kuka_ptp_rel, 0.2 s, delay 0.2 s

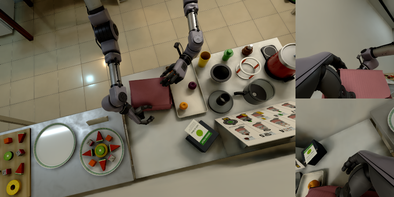R joints 27 -10 56 34 -67 29, 556 -10 87, -31 82 -48, 83 -1 -56, 44, tips 16 18 124, 23 77 126, 5 77 125, -11 40 66, -27 37 60. L joints -18 5 105 100 -40 -56, 408 72 164, 35 -83 -44, -78 0 -62, 58, tips 16 -10 124, 24 -83 125, 5 -83 125, -11 -40 66, -27 -37 59. Torso joints 559. Base. Camera 750 48 938, -31 -7 -95, 7 99 -10

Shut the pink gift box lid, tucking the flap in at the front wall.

R: GRIP(46.0)
L: PTP_REL {A1 0.45, A2 0.77, A3 -3.33, A4 5.56, A5 -0.42, A6 -5.97}
L: GRIP(57.3)
